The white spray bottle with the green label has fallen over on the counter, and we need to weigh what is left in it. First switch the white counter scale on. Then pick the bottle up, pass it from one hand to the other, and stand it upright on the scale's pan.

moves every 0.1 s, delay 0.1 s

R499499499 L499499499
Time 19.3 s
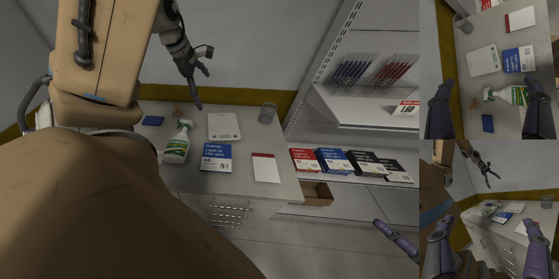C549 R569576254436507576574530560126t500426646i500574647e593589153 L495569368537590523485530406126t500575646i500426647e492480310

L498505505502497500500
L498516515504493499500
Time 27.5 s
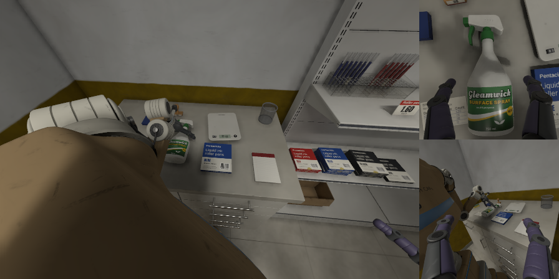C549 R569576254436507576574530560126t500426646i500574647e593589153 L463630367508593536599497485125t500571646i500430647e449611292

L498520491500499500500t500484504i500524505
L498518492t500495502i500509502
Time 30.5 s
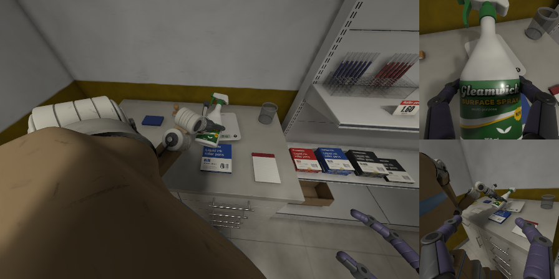C549 R566581262436512576576524561100t500441646i500557647e594591160 L504618373533569565592491463094t500557647i500446647e443610293

R493509515500500496500 L526489486510507489500e470487523
R493508516499500496500 L522492484510506490500e489496504
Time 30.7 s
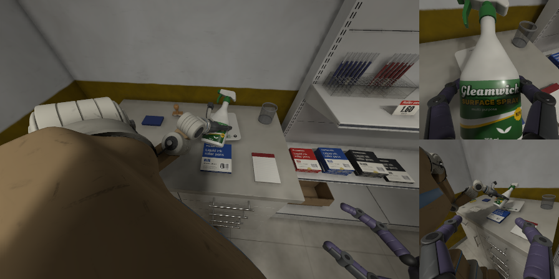C549 R564583266436514575576521561100t500441646i500557647e594592164 L510615371542561568589488456094t500557647i500446647e435608298

R493510517499499495500 L523491480511506489500e497501487
R492511518500499494500 L524490478512507489500e496502479
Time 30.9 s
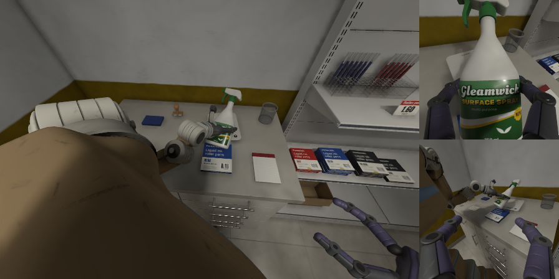C549 R563585270436516575576520561100t500441646i500557647e594593167 L516614368549552570586484452094t500557647i500446647e433607299

R492512519500500494500 L523491476513508488500e494501477
R491511520500500494500 L521493473514507488500e493499478
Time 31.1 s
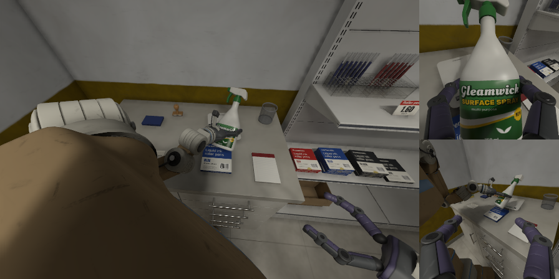C549 R561588274436518574577516562100t500441646i500557647e594594172 L521612363556542571582482446094t500557647i500446647e432607295

R491511519500499494500 L518495472514507488500e493498480
R491511519500499495500 L517496470514507488500e494498481
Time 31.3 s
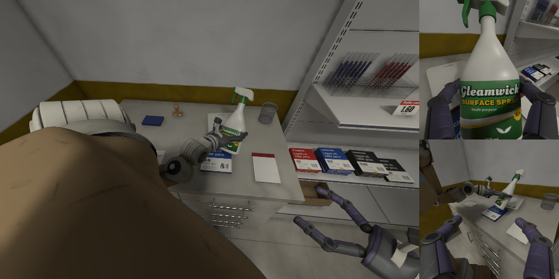C549 R559591279436521574577513563100t500441646i500557647e594594176 L525611358563530572578481440094t500557647i500446647e431607289

R493510518500500495500 L515498469514506489500e496498482
R493509517500500495500 L513498467515505489500e499498484
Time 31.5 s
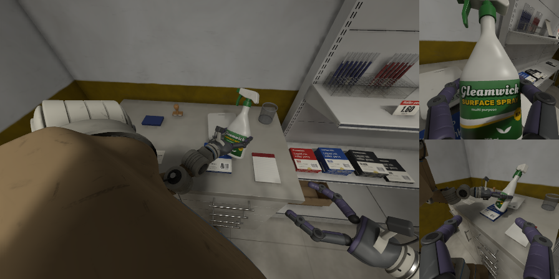C549 R558594283436523573577511563100t500441646i500557647e594595180 L529611352568517571573481435094t500557647i500446647e429607285

R493509515500500495500 L511500465515505489500
R493509514499500496500 L509502463516504490500
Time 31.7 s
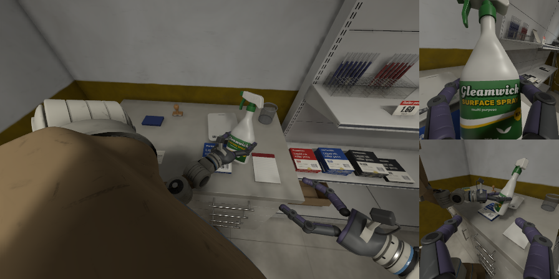C549 R556596287437525573577508564100t500441646i500557647e593595184 L532611345571504570570483430094t500557647i500446647e429606281

R494508513499500496500 L507502464516503491500
R494506513500500496500 L505503464516503492500
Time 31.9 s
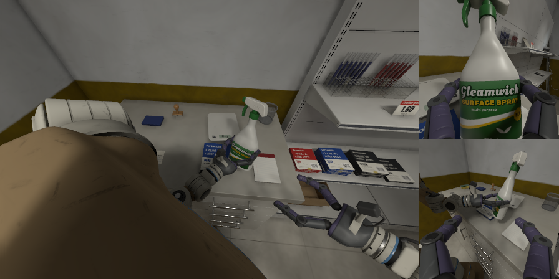C549 R555598290437527573577506564100t500441646i500557647e593595187 L534612337573491568567486427094t500557647i500446647e429606278

R494506512500500496500 L503504465515502493500
R494506511500500497500 L502505467514501493500
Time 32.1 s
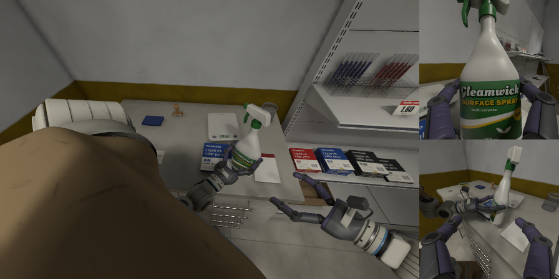C549 R554600293438529573577504564100t500441646i500557647e592595190 L535613330573480565565491424094t500557646i500446647e431606275

R495505509500500497500 L501505472512500494500
R496504509500500497500 L500507478510500495500
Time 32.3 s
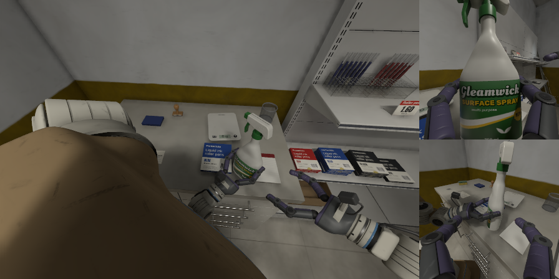C549 R553601295438530573577502564100t500441646i500557647e592595193 L535615323572470563564496424094t500557646i500446647e433607272

R496504508500500497500 L500510484507500497500
R497503506 L500511491504500498500
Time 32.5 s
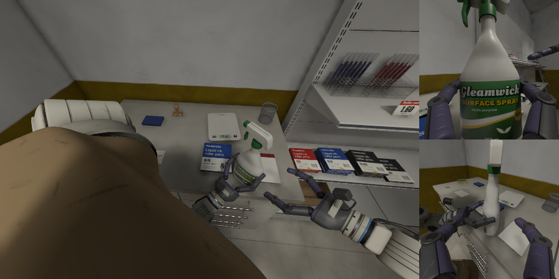C549 R552603297439532573577501564100t500441646i500557647e591595195 L535617319571464560564499423094t500557646i500446647e436607270

R498501502500500499500
R499499500
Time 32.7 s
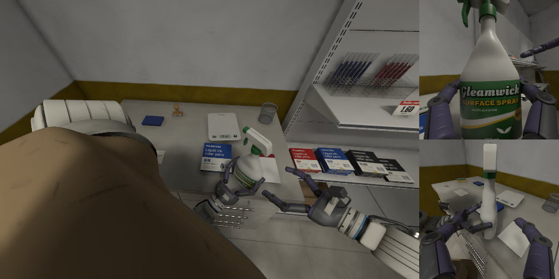C549 R552603298439532572577500564100t500441646i500557647e591595196 L535620317571462560564500423094t500557646i500446647e439608269

hold
hold
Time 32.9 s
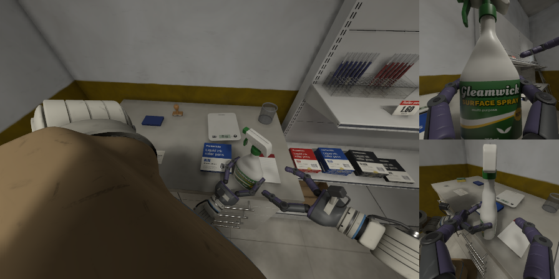C549 R552603298439533572577500564100t500441646i500557647e591594196 L535619317571462560564500423094t500557646i500446647e439608269

hold
hold
R499498498
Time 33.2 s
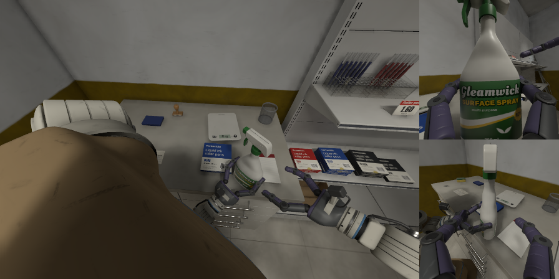C549 R552603298439533572577500564100t500441646i500557647e591594196 L535619317571462560564500423094t500557646i500446647e439608269

hold
hold
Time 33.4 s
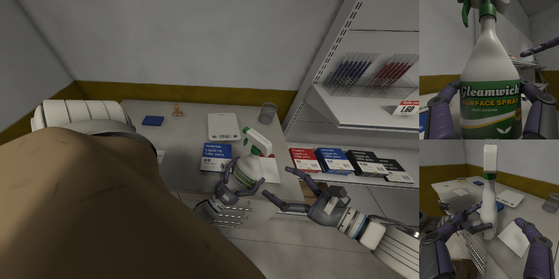C549 R552603298439533572577500564100t500441646i500557647e591594196 L535619317571462560564500423094t500557646i500446647e439608269

R499498499
hold
L499498499
L499504499
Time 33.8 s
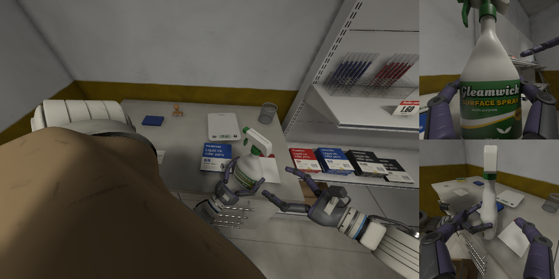C549 R552603298439533572577500564100t500441646i500557647e591594196 L535619317571462560564500423094t500557646i500446647e439608269

L499510500499501501500
L500511500
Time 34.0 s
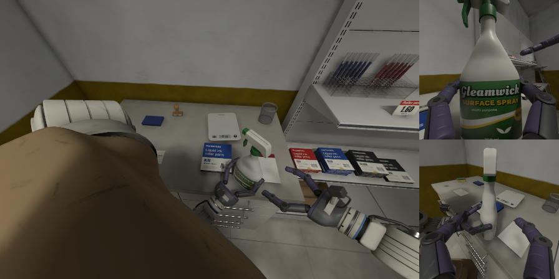C549 R552603298439533572577500564100t500441646i500557647e591594196 L535621317571462560564500423094t500557646i500446647e439608269

L500509500
L499504500500501500500
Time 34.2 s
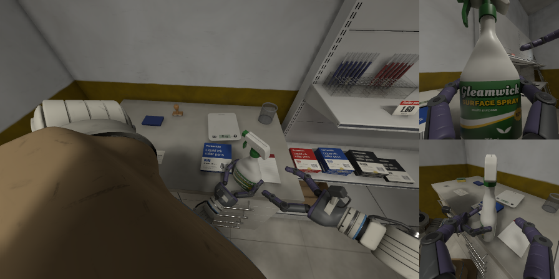C549 R552603298439533572577500564100t500441646i500557647e591594196 L535624317572463559564500423094t500557646i500446647e440608269

hold
L499501499
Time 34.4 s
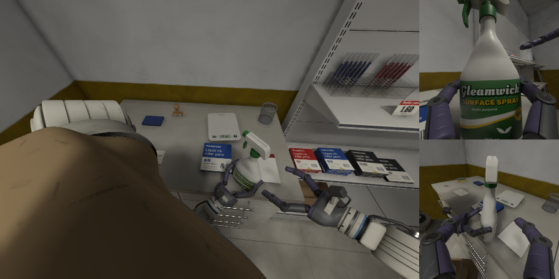C549 R552603298439533572577500564100t500441646i500557647e591594196 L535624318572463559563499422094t500557646i500446647e441608269

hold
L499502499t500466498i500549490
Lt500486501i500522500
Lt500501500i500499500
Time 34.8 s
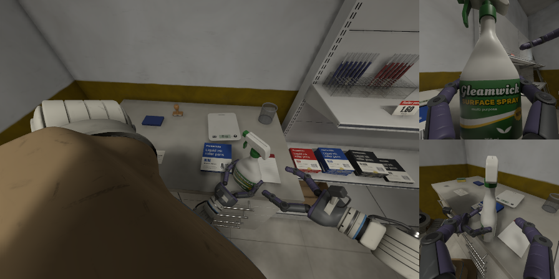C549 R552603298439533572577500564100t500441646i500557647e591594196 L535624318572463559563499422095t500557646i500446647e441608269

L498502499t500503500i500498500
Lt500504500i500496501
Lt500514499i500486500
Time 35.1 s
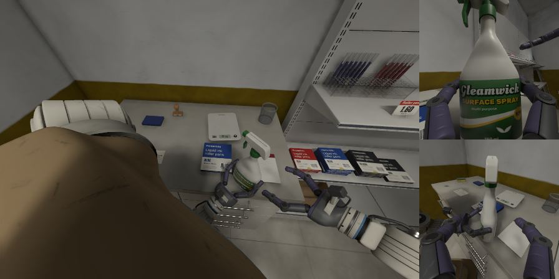C549 R552603298439533572577500564100t500441646i500557647e591594196 L535625318572463559563499422099t500560646i500443647e441608269

Lt500516499i500482499
Lt500510500i500488499
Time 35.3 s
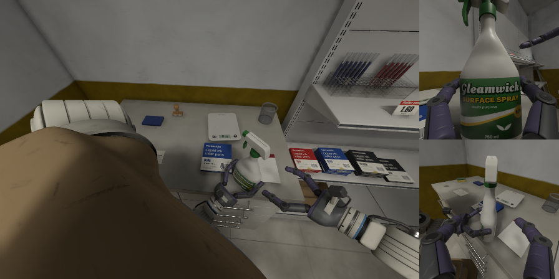C549 R552603298439533572577500564100t500441646i500557647e591594196 L535625317572463559563499422110t500565646i500438648e441608269

Lt500503500
Lt500499500
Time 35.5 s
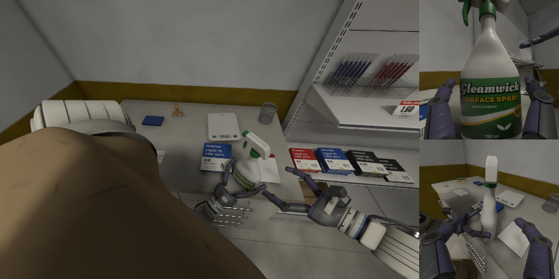C549 R552603298439533572577500564100t500441646i500557647e591594196 L535625317572463559563500422126t500576646i500426647e441608269

hold
hold
L499499499
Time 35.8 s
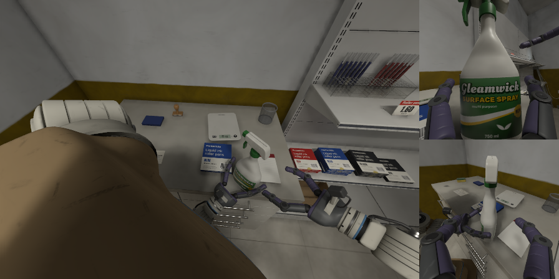C549 R552603298439533572577500564100t500441646i500557647e591594196 L535625317572463559563500422126t500574646i500426647e441608269

L498500498
L496500497
L492500493
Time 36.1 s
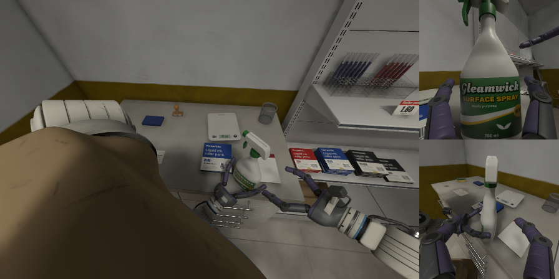C549 R552603298439533572577500564100t500441646i500557647e591594196 L535625317572464559563500422126t500574646i500426647e441608269

L486499489
L481499485
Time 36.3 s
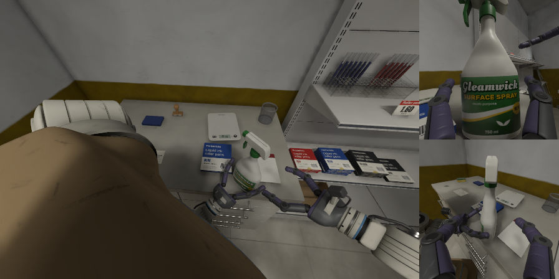C549 R552603298439533572577500564100t500441646i500557647e591594196 L533626316572464559563500422126t500574646i500426647e440608268

L477499482
L477499481
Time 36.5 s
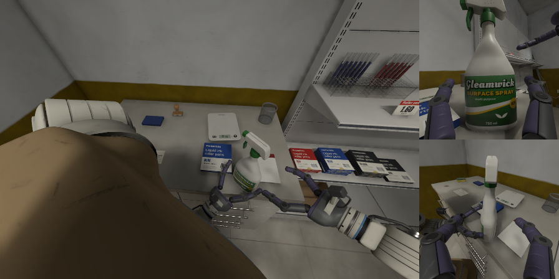C549 R552603298439533572577500564100t500441646i500557647e591594196 L530626313572464559563500422126t500574646i500426647e437607266

L479499483
L487499489
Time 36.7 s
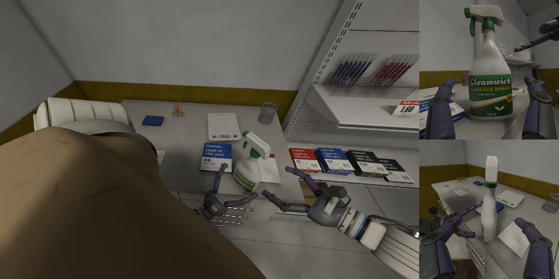C549 R552603298439533572577500564100t500441646i500557647e591594196 L525626309572464559563500422126t500574646i500426647e434605264

hold
L499499499
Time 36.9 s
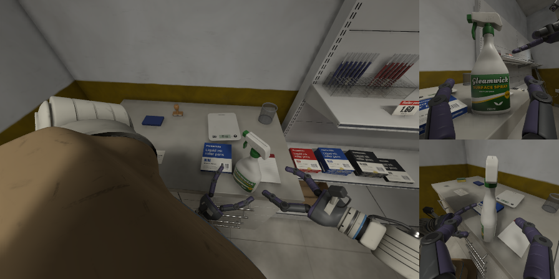C549 R552603298439533572577500564100t500441646i500557647e591594196 L522626307572464559563500422126t500574646i500426647e432603263

hold
R499499500t500506500i500497500
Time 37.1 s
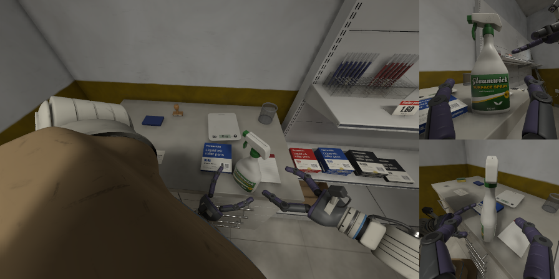C549 R552603298439533572577500564100t500441646i500557647e591594196 L522626307572464559563500422126t500574646i500426647e432603262

R492503508t500514500i500489500
R485507518500499500500i500489500
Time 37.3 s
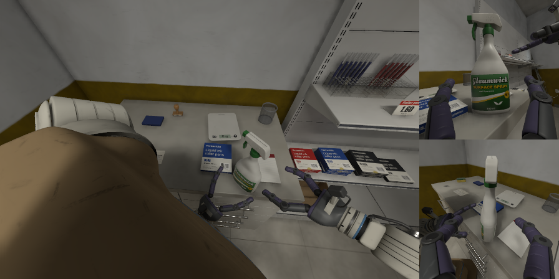C549 R551603299439533572577500564095t500445646i500556647e591594196 L522626307572464559563500422126t500574646i500426647e432603262

R479510525i500489500
R477511527t500503500i500489500
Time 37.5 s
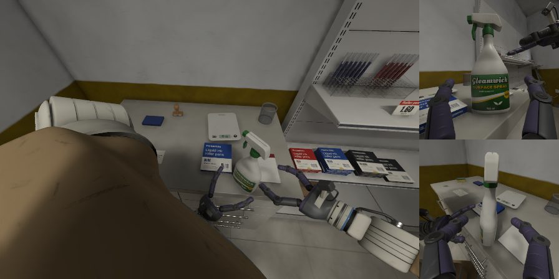C549 R548605304438532572576500565078t500454646i500548647e589595200 L522626307572464559563500422126t500574646i500426647e432603262

R478510525t500503500i500489500
R481509521t500505500i500488500
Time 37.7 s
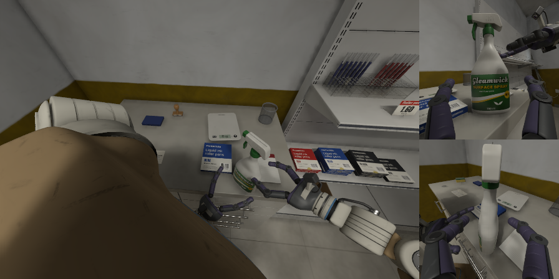C549 R543608309438532572576500565070t500455646i500542647e586595205 L522626307572464559563499422126t500574646i500426647e432603262

R485507517t500507500i500488500
R487505514t500511500i500488500
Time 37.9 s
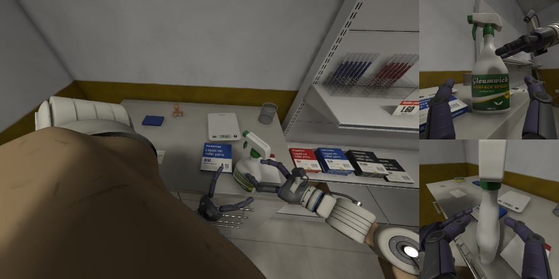C549 R540610314438533572576500565060t500459646i500535647e583595209 L522626307572464559563499422126t500574646i500426647e432603262

R492502508t500512500i500487500
R497500502t500512500i500489500
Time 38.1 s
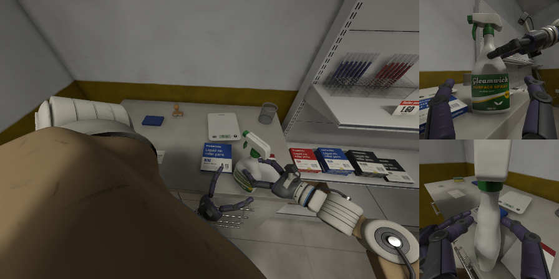C549 R537611317438532572576500565046t500465646i500528647e581594212 L522626307572464559563499422126t500574646i500426647e432603262

Rt500512500i500500499
Rt500509497i500484494
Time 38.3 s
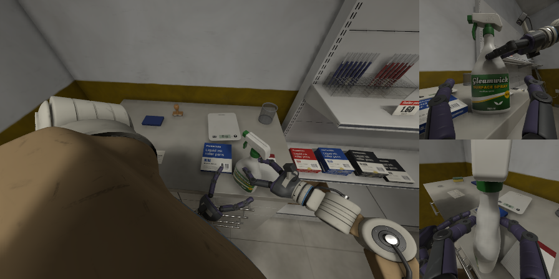C549 R537611317439533572576500565040t500470647i500526648e580594213 L522626307572464559563499422126t500574646i500426647e432603262

Rt500521492i500464483
Rt500531485i500449470
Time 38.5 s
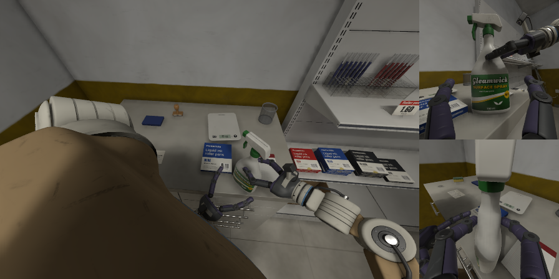C549 R537611317439533572576500565038t500472646i500526647e580594213 L522626307572463559563500422126t500574646i500426647e432603262

Rt500532485
Rt500533485
hold
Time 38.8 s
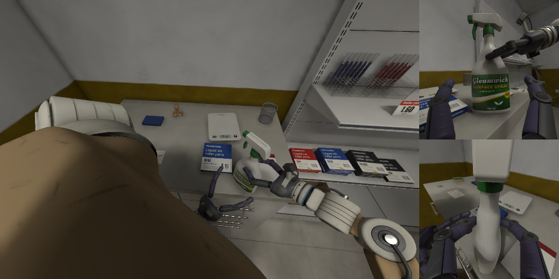C549 R537611317439533572576500565036t500472645i500525646e580594213 L522626307572464559563499422126t500574646i500426647e432603262

hold
R500489498 L503492501499499501500
R500478499501500500500 L506485504
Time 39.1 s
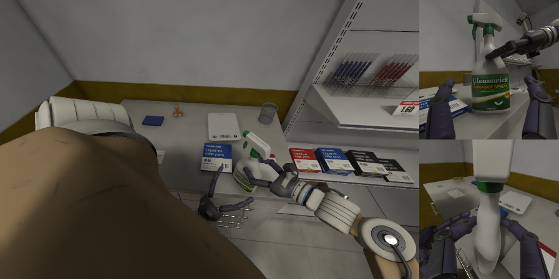C549 R537611317439533572576500565036t500472645i500525646e580594213 L522626307572464559563499422126t500574646i500426647e432603262

R503466503504500497500 L509479506499499502500e491500509
R506463505507499493500 L510476507498499503500e491500510
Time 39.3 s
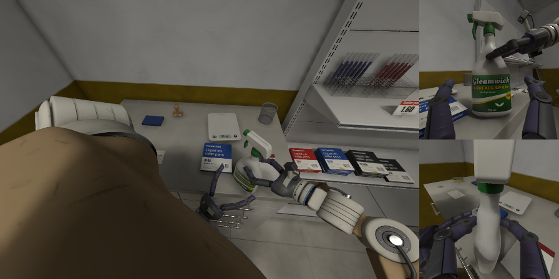C549 R537608317439533572576500565036t500472645i500525646e581594213 L523623308572465560564499423126t500574646i500426647e431603263

R509466507509499491500 L512472508497498504500e492499509
R510473507509499491500 L513471509498498503500
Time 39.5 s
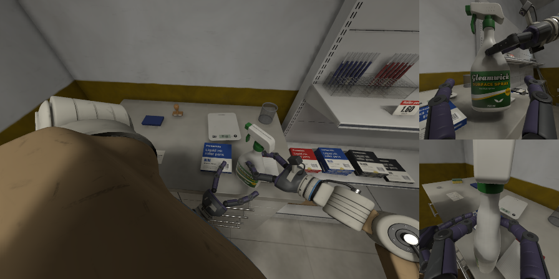C549 R538601318440533573576493565036t500472645i500525646e583591214 L525618309572467561564500423126t500574646i500426647e428603265

R509479506508500492500 L514472510498499503500
R508481505507500492500 L514475511498499502500
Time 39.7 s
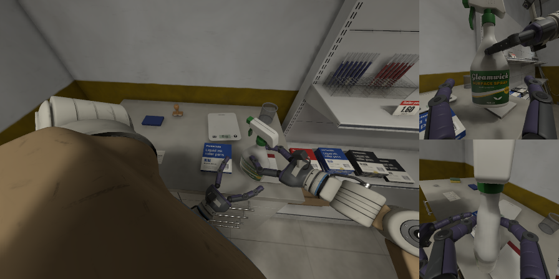C549 R540596320442532575574484565036t500472645i500525646e585589216 L528613311572470563566500425126t500574646i500426647e428603266

R506484504506500493500 L514480511499500502500
R505486503505500495500 L514486511
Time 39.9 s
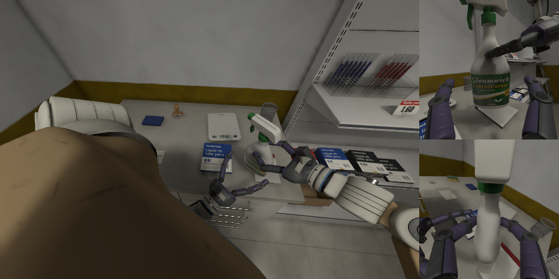C549 R542593321444532576573477564036t500472645i500525646e586587216 L531608314572473564566500425126t500574646i500426647e428603267

R503491501503500497500 L513490510500500500500
R501494500502500499500 L511493509
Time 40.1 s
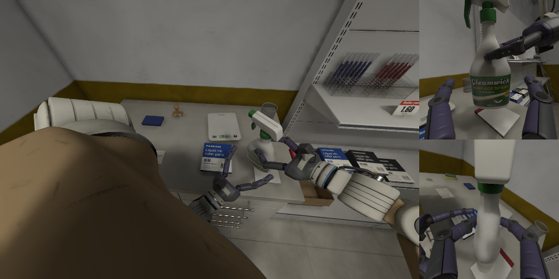C549 R543590322445531577572472563036t500472645i500525646e586586217 L534605317573474563566500425126t500574646i500426647e429604269

L507496505
hold
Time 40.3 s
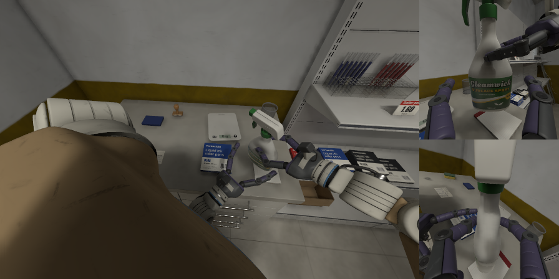C549 R544590323445531578572470563036t500472645i500525646e587586217 L537603319572473564566500425126t500574646i500426647e431606270

hold
hold
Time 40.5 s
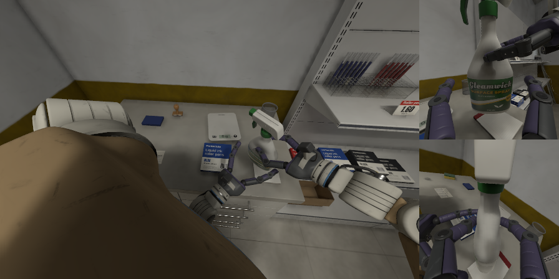C549 R544589323445531578572470563036t500472645i500525646e587586217 L538603320572473564566500425126t500574646i500426647e432606270

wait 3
R500497498 L500498498
hold
hold
L500499498
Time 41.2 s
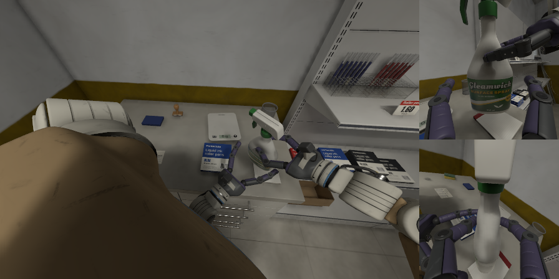C549 R544589323445531578572470563036t500472645i500525646e587586217 L538603319572473564566500425126t500574646i500426647e432606270

hold
L504497502500500501500t500488500i500512500
L512494509t500487500
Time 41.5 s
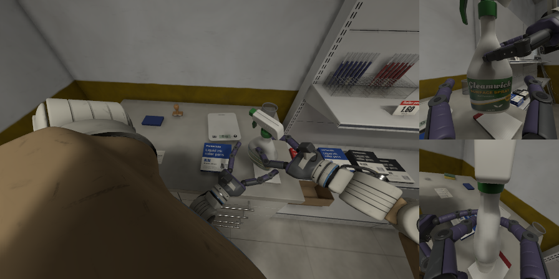C549 R544590323445531578572470563036t500472645i500525646e587586217 L538603319572474564566500425126t500574646i500427647e432606270

L516493513500500501500t500489500i500510499
L516493513t500493500i500510499
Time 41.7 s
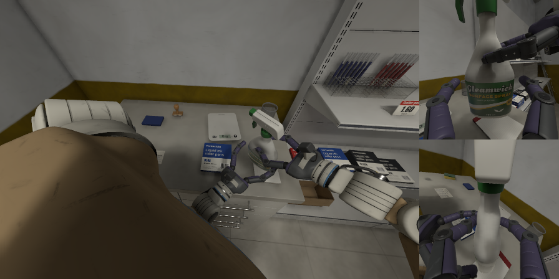C549 R544590323445531578572470563036t500472645i500525646e587586217 L541602322572474564566500425109t500563646i500437647e434607271

L511495509499500501500t500495500i500511500
Lt500495500i500505500
